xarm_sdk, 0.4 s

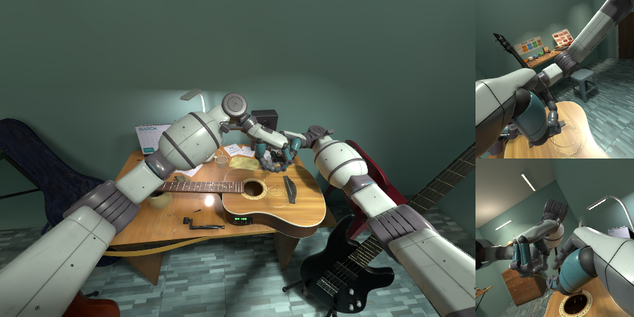R 697 -207 225, -79 55 -27, 39 80 46, 7, tips 22 39 154, 24 78 155, 8 54 93. L 628 -178 228, -33 -17 -93, 32 91 -27, 0, tips 24 -47 134, 28 -65 136, 9 -55 85. Base. Head -6 40. Camera 226 -8 637, 76 -8 -64, -10 -99 0
right.set_servo_cartesian([697.3, -207.5, 225.0, 119.9, -57.5, -150.4])
right.set_gripper_position(49)
right.move_thumb(21.7, 38.7, 153.7)
right.move_index(23.5, 77.9, 155.4)
right.move_middle(8.4, 54.2, 93.0)
left.set_servo_cartesian([628.0, -178.3, 228.1, -163.6, -14.1, 156.4])
left.set_gripper_position(0)
left.move_thumb(23.9, -47.1, 133.6)
left.move_index(27.7, -64.6, 136.0)
left.move_middle(8.9, -54.6, 85.1)
base.move(0.0, 0.0, 0.0)
head.move(-5.7, 40.1)

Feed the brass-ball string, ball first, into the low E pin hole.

right.set_servo_cartesian([681.5, -197.1, 220.7, 119.7, -58.0, -150.2])
right.set_gripper_position(53)
right.move_thumb(21.8, 38.7, 153.7)
right.move_index(23.4, 77.8, 155.4)
right.move_middle(8.4, 54.2, 93.1)
left.set_servo_cartesian([627.5, -178.8, 228.6, -163.6, -14.1, 156.4])
left.move_thumb(24.1, -49.7, 132.5)
left.move_index(27.8, -61.9, 134.6)
left.move_middle(8.9, -54.6, 85.3)
head.move(-5.8, 40.1)
